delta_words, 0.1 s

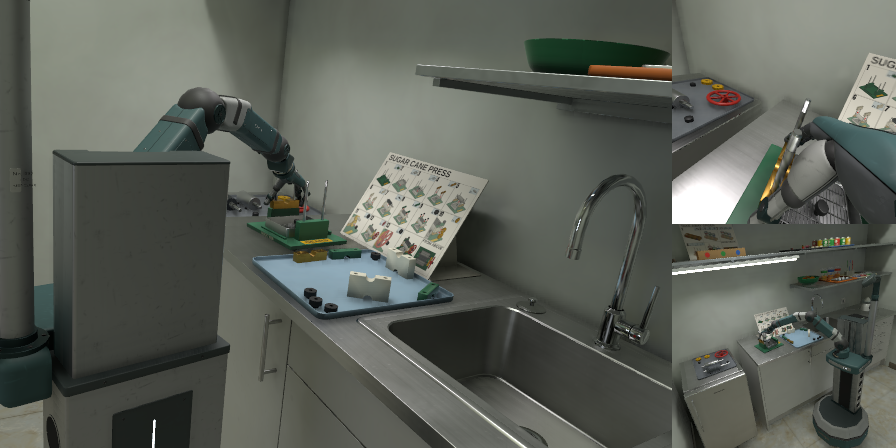R -113 371 1650, -26 90 36, 80 -1 60, 96, tips 15 -12 123, 21 106 124, 4 106 126. Base. Camera 1371, 3 25 97, 99 -12 0

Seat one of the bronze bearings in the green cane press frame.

R right 1 up 1 near 1 tipaway 0t500500500i501502499m500501500 B500500500
